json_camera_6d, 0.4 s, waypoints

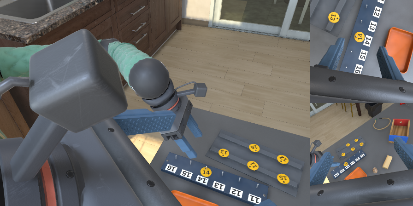R 41 50 215, 78 -2 63, 55 52 -66, 110. L 99 100 622, 54 73 42, -32 63 -71, 60. Camera 611, -5 -76 -65
{"right": {"position": [0.041, 0.050, 0.215], "rotation": [0.311, -0.857, -0.411, 0.549, 0.515, -0.658], "gripper": 0.110}, "left": {"position": [0.099, 0.100, 0.622], "rotation": [0.783, -0.248, -0.571, -0.316, 0.632, -0.708], "gripper": 0.060}}

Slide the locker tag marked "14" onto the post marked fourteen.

{"done": true}
